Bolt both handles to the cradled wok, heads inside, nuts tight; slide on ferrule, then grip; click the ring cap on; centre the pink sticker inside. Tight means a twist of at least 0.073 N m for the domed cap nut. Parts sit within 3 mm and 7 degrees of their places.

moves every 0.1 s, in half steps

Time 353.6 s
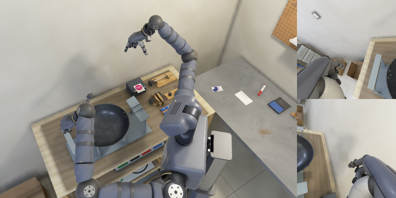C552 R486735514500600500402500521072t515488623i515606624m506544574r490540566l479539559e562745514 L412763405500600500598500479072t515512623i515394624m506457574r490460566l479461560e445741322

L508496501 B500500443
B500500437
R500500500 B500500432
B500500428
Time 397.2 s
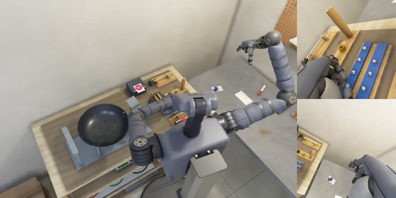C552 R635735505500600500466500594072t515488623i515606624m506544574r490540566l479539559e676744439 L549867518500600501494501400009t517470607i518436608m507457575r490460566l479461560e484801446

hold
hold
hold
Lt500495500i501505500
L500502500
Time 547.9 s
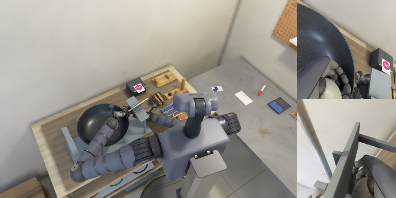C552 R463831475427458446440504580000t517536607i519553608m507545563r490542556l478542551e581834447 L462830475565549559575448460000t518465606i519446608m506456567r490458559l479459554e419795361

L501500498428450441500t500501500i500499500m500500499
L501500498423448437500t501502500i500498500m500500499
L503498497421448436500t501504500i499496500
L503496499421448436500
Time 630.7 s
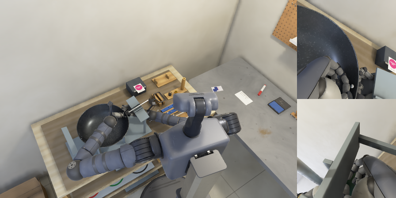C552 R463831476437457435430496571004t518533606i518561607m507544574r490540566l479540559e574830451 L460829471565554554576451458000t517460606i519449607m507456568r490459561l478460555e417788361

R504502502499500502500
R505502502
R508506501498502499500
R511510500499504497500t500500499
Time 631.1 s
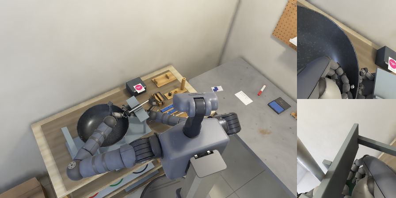C552 R464831476437456436430496571005t518532607i518561607m507544574r490540566l479540559e574830451 L460829471565554554576451458000t517460606i519449607m507456568r490459561l478460555e417788361

R510510498498504499500t500501499
R508506497
R505506498500502500500
R502502501e508500506
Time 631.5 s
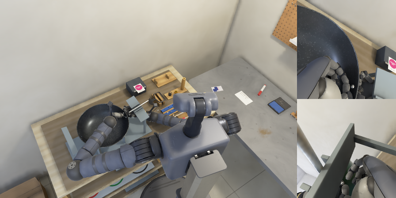C552 R465833476436456437432497573004t518533606i518561607m507544574r490540566l479540559e576832449 L460829471565554554576451458000t517460606i519449607m507456568r490459561l478460555e417788361

Re506498507
hold
hold
R499496497
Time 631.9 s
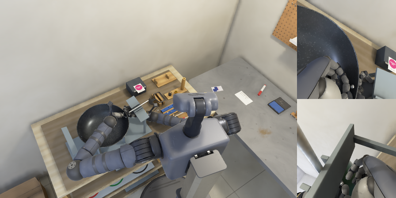C552 R466833476435456438432497573004t518533606i518561607m507544574r490540566l479540559e577831450 L460829471565554554576451458000t517460606i519449607m507456568r490459561l478460555e417788361

R497494497
R495494496
R495494496499500497500
R495496496
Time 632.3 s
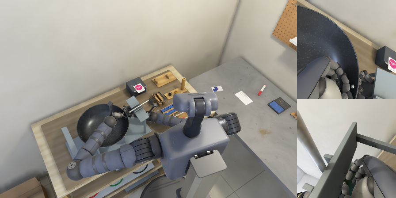C552 R465832475435456438432497573004t518533606i518561607m507544574r490540566l479540559e577832450 L460829471565554554576451458000t517460606i519449607m507456568r490459561l478460555e417788361

R497498497500500500500
R497498497
R496496498
R496496498
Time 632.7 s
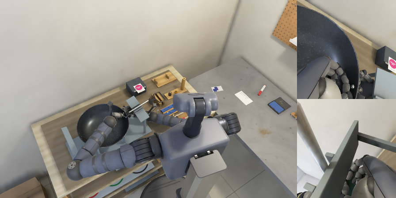C552 R464831474435456438432497573004t517533606i518561607m507544574r490540566l479540559e577832450 L460829471565554554576451458000t517460606i519449607m507456568r490459561l478460555e417788361

R497496497
R497496497
R497498497
hold
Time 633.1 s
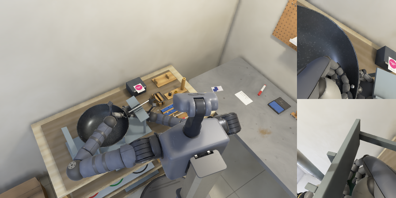C552 R463831474435456438432497573004t517533606i518561607m507544574r490540566l479540559e576832449 L460829471565554554576451458000t517460606i519449607m507456568r490459561l478460555e417788361

hold
hold
R498500499
R496502498t500499501
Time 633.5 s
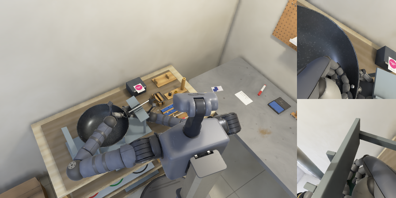C552 R463831474435456438432497573004t517533606i518561607m507544574r490540566l479540559e576832449 L460829471565554554576451458000t517460606i519449607m507456568r490459561l478460555e417788361

R496500498
hold
hold
hold
hold
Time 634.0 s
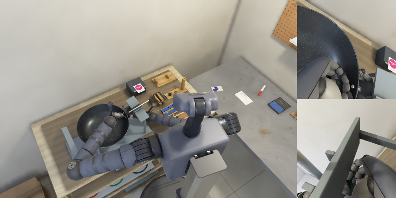C552 R463831474435456438432497573004t517533607i518561607m507544574r490540566l479540559e576832449 L460829471565554554576451458000t517460606i519449607m507456568r490459561l478460555e417788361

Rt500505500i500496501
hold
Ri500495500
Ri501494500
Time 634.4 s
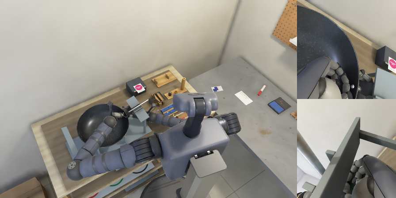C552 R463831474435456438432497573000t517537607i518557608m507544574r490540566l479540559e576832449 L460829471565554554576451458000t517460606i519449607m507456568r490459561l478460555e417788361

Rt501496500
Rt501499499i500498499
Rt501503497i500498497m500500498r500501498l500500498
Rt501506497i500498497m500500497r500500497
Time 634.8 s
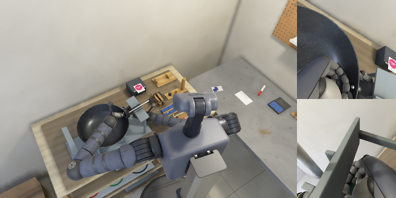C552 R463831474435456438432497573000t517535606i519554608m507544573r490540565l479540559e576832449 L460829471565554554576451458000t517460606i519449607m507456568r490459561l478460555e417788361

Rr500500497l501500497
Rt501505498i501495498m500500497r500500497
Ri501496499m500500497r500500497l501501498
Rt501503499i501498499m500500497r500500497l500500498
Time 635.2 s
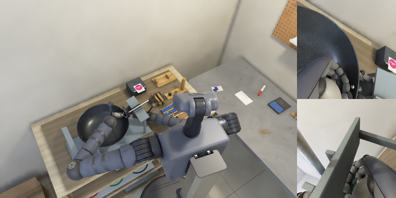C552 R463831474435456438432497573000t517536606i519554608m507544569r490540562l479540556e576832449 L460829471565554554576451458000t517460606i519449607m507456568r490459561l478460555e417788361

Rt501502499i500498499m500500497r500501497l500500498
Rr500501499l500500499
hold
hold
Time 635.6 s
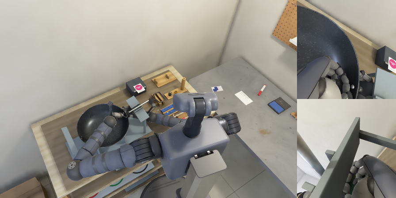C552 R463831474435456438432497573000t517536606i519554608m507544567r490541560l479540554e576832449 L460829471565554554576451458000t517460606i519449607m507456568r490459561l478460555e417788361

L501500498487492490500t500499499
L503500499472480479500t500500499i500499500m500500501r500500501
Rm499500501l500500501 L504498502458468466500t500504500i499495500m500500502r500500502l501500502
L505500502447460456500t500506501i499491501m499499503r500502503l501501504
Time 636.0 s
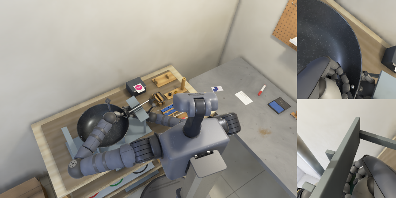C552 R463831474435456438432497573000t517536606i519554608m507544567r490541560l479540554e576832449 L460829471565554553572433480000t517461605i519447607m507456569r490459562l479460556e417791366

L507500503443456452500t500506501i499491501m499499503r500501503
L508500501441456451500m500500502r500500502l500500502e510524566
L506500501442456450500m500500502r500500502e510516561
L505500502443458452500r500500501
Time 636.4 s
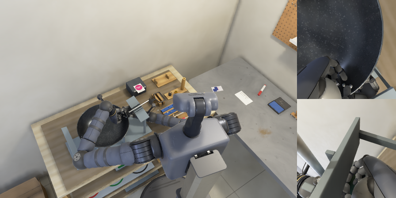C552 R463831474435456438432497573000t517536606i519554608m506544567r490541560l478540555e576832449 L462829472567552552540415533005t517467606i518438608m506456572r490460565l479461559e419797379

L505500502449464457500m500500501r500500501
L505500502460470467500m500501501
L506500501478482481500
L505502502492494494500
